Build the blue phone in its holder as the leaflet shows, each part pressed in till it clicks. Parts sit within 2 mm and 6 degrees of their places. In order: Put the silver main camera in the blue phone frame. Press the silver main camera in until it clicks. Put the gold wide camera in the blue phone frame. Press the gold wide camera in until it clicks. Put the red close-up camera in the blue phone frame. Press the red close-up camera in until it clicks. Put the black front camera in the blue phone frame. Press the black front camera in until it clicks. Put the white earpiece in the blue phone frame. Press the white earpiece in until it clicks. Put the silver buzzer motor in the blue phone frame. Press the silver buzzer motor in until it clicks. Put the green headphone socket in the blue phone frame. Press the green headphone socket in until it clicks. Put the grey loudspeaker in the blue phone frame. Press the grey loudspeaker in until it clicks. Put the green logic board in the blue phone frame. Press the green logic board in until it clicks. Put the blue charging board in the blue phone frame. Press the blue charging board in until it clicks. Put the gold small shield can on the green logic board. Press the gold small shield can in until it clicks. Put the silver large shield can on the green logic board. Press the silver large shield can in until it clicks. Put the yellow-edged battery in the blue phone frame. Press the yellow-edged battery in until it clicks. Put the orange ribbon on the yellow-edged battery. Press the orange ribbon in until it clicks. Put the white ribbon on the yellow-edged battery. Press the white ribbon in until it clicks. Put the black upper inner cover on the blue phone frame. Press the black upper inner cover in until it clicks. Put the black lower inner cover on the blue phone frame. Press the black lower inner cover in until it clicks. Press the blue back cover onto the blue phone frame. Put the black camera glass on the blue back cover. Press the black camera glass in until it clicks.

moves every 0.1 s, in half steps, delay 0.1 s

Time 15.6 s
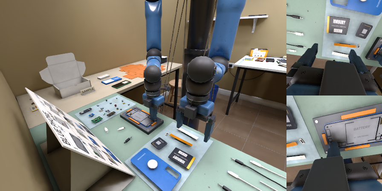C528 R507608392500600500430500572000e514549471 L539592347500600499430500571094e583552410

hold
hold
hold
R500506500
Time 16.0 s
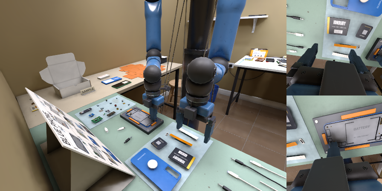C528 R507608392500600500430500572000e514549471 L538592346500600500430500571094e583552410

R500502500
R502492500
R489486509500502500522
R469488522500506500500
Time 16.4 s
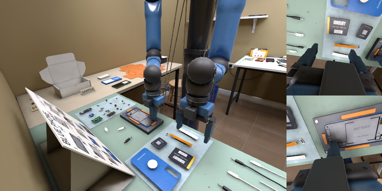C528 R507608392500600500430500572000e514549472 L538593346500600500430500571094e583552410

R443492538500512500500
R420492555500516500500
R408494562500518500500
R404496564500520502500
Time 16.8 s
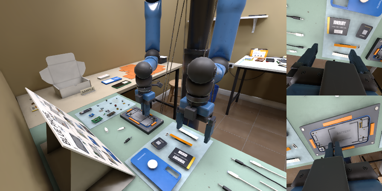C528 R495605400500600500437500577015e512551478 L538592346500600500430500571094e583552410

R404498566500520502500
R404502566500520500500 L500500500
R404506564502520500500
R406508562502520502500
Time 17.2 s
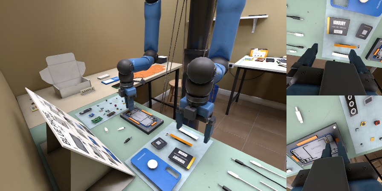C528 R471605417501600500451501587022e509552487 L538593346500600500430500571094e583552410

R418508555500518502500
R439508540500512502500
R462506524502508502500
R485502509
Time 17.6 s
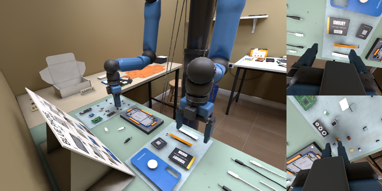C528 R455607427500600500461500592022e507552488 L538593346500600500430500571094e583552410

R498498502
R500498500
hold
R500510500
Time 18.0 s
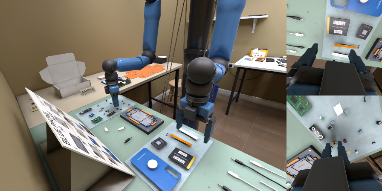C528 R454607428500600500462500593022e507552488 L538593346500600500430500571094e583552410

R498526500500502500500
R500532500
R500526498
R500516500
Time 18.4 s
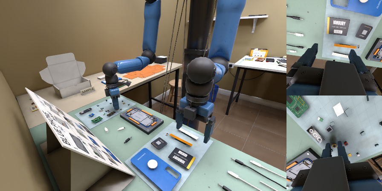C528 R454612428500600501463499593022e506552488 L538593346500600500430500571094e583552410

hold
hold
R500500500500500500487
hold
hold
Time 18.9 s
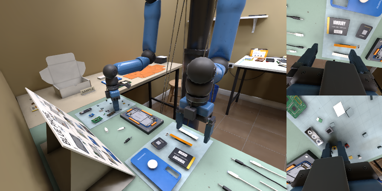C528 R453614428500600500463499593022e506552488 L538593346500600500430500571094e583552410

hold
hold
R500498500500500500497
R500496500500500500497
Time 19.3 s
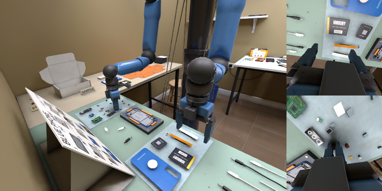C528 R453614428500600500463499593011e506552488 L538593346500600500430500571094e583552410

R500488500500500500497
R502478500500500500497
R502468500
R500466500
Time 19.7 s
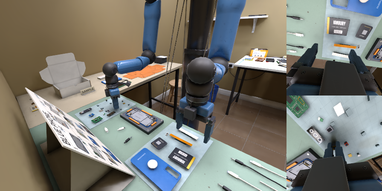C528 R454610428500600500463499593011e506552488 L538593346500600500430500571094e583552410

R500480500
R500494500
hold
hold
R519498489500514500500
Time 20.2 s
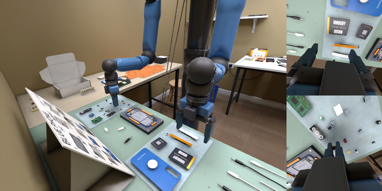C528 R454606428500600500463499593011e506552488 L538593346500600500430500571094e583552410

R544494473500530500500
R569490456500548500500
R588490443500564500500
R598494438498570500500
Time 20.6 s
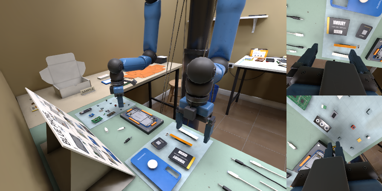C528 R465605420500600501491499600011e508552487 L538593346500600500430500571094e583552410

R600496436498572500500
R600498434500568500500
R600504434500564498500
R592508442498560498500
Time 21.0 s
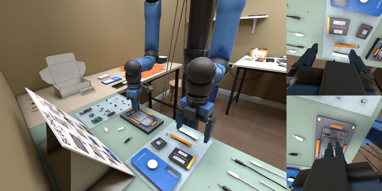C528 R490605404499600501548499588011e512551481 L538593346500600500430500571094e583552410

R577508451498552500500
R552512467498536500500
R527516482498520500500
R510512495
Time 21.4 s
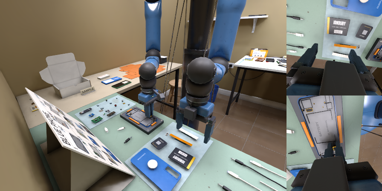C528 R503607396499600500571500570011e514550476 L538593346500600500430500571094e583552410

hold
R500500500500500498500
hold
hold
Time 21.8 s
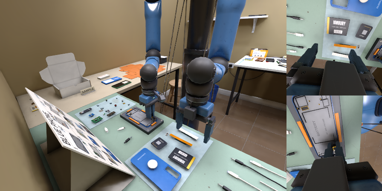C528 R503608396500600500572500570011e514550475 L538593346500600500430500571094e583552410

R500502500
R502506500
hold
R502502500500500500506
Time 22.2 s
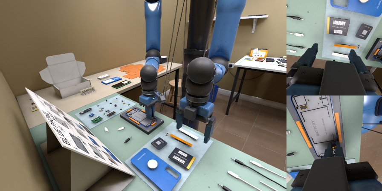C528 R503609396500600500572500570011e514550475 L538593346500600500430500571094e583552410

R500500500
hold
hold
hold
hold
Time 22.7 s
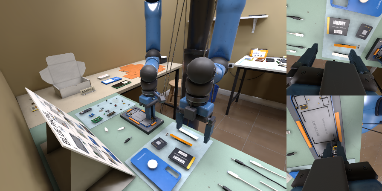C528 R503609396500600500572500570017e514550475 L538593346500600500430500571094e583552410

hold
R502494502
R502488500500500500483
hold
hold
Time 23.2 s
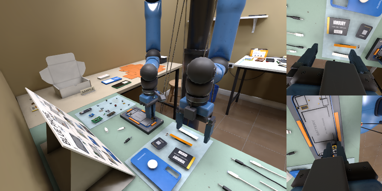C528 R503607396500600500572500570017e514550475 L538593346500600500430500571094e583552410

hold
hold
hold
hold
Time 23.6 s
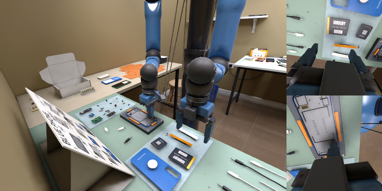C528 R503607396500600500572500570000e514550475 L538593346500600500430500571094e583552410

R500508500
R502518500
R502524500
R500534500
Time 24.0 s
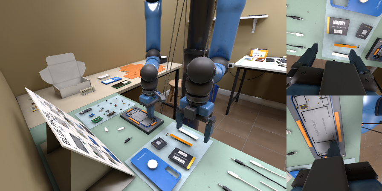C528 R503608396500600500572500570000e514550475 L538592346500600499430500571094e583552410

R500536500
R500532500
R500520500
R500508500
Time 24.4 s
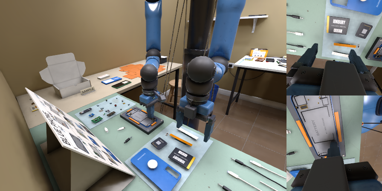C528 R503608396500600500572500570000e514550475 L539592347500600499430500571094e583552410

R502506500
hold
hold
hold
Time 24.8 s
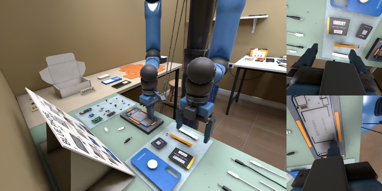C528 R503608396500600500572500570000e514550475 L538592346500600500430500571094e583552410

R502496500
R498486502500498500520
R477486515
R454490537
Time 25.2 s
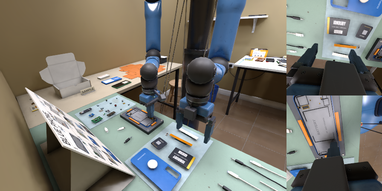C528 R502606396500600500571500571000e514550475 L538593346500600500430500571094e583552410

R430492558500498500500
R411490568500496500500
R405492574
R403496576500496500500
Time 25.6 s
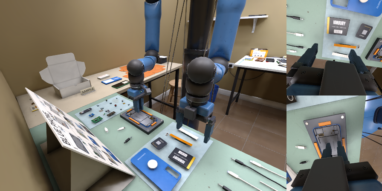C528 R486604409500600500570500572020e512552484 L538592346500600500430500571094e583552410

R403498576
R403500576502496502500
R403502576502496502500
R407504570
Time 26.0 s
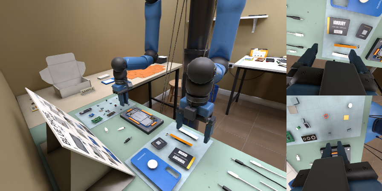C528 R464604426500600500568500574020e511553491 L538593346500600500430500571094e583552410

R426504557500498500500
R447504541
R473502520502498502500
R492500505
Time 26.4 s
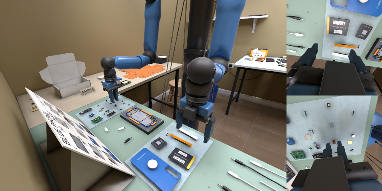C528 R450605438501600499567500575020e508553492 L538593346500600500430500571094e583552410

hold
hold
R500516500
R500534500500498500500
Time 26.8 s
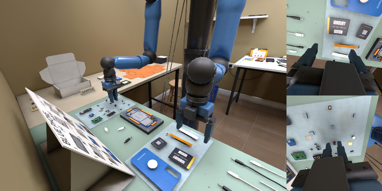C528 R449605438500600500566500575020e508553492 L538593346500600500430500571094e583552410

R500532500
R500520500
R500510500
hold
